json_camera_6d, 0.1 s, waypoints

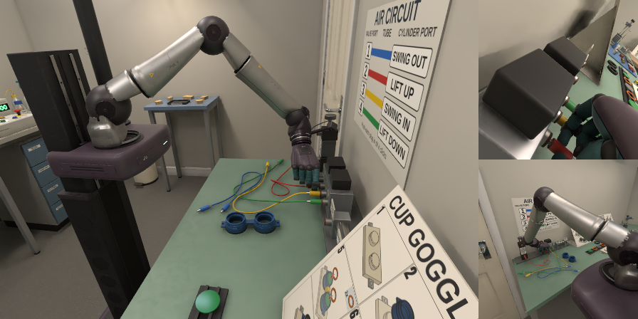R 215 89 746, 11 97 24, -7 25 -97, 0, tips 16 37 105, 18 59 107, 7 45 63, -10 43 56, -22 42 51. Base. Camera 454, -7 -90 -43
{"arm": {"position": [0.215, 0.089, 0.746], "rotation": [0.991, -0.088, -0.098, -0.074, 0.247, -0.966], "gripper": 0.000, "thumb": [0.016, 0.037, 0.105], "index": [0.018, 0.059, 0.107], "middle": [0.007, 0.045, 0.063], "ring": [-0.010, 0.043, 0.056], "little": [-0.022, 0.042, 0.051]}, "base": [0.000, 0.000, 0.000]}

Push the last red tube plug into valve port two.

{"arm": {"position": [0.225, 0.089, 0.746], "rotation": [0.991, -0.091, -0.096, -0.071, 0.249, -0.966], "gripper": 0.000, "thumb": [0.021, 0.051, 0.098], "index": [0.022, 0.045, 0.099], "middle": [0.007, 0.045, 0.063], "ring": [-0.010, 0.042, 0.056], "little": [-0.021, 0.041, 0.052]}, "base": [0.000, 0.000, 0.000]}
